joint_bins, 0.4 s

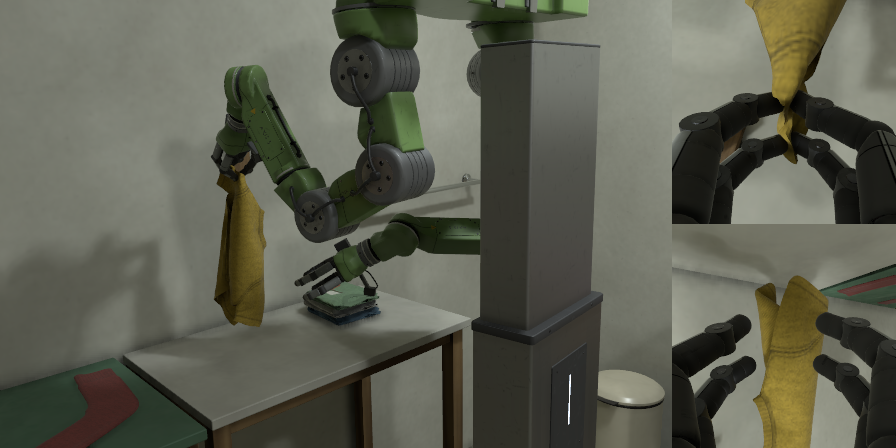R joints -48 -22 -2 118 142 44 109, 414 66 165, 76 43 -48, -49 87 0, 47, tips 18 -31 146, 18 31 147, -18 31 147, -18 -31 147. L joints 5 -12 61 98 70 -133 -37, 553 150 433, 64 -29 -71, 17 96 -24, 0, tips 19 9 144, 18 -6 143, -18 -3 141, -18 9 146. Torso joints 836. Base. Camera -606 999 579, 69 -70 -20, -72 -70 -4

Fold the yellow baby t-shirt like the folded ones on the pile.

131 132 126 121 130 117 131 95 128 128 128 128 128 128 128 128 128 128 128 128 139 137 131 109 164 121 106 0 128 128 128 128 128 128 128 128 128 128 128 128 128 128 128 128
